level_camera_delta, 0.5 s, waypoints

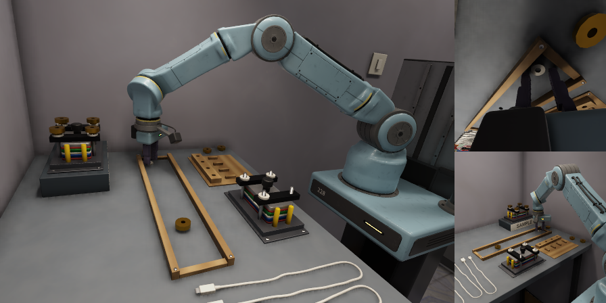R -190 298 683, 0 100 0, 26 0 97, 28. Camera 318, 4 34 94, 99 -11 0

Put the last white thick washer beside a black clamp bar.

R500506500
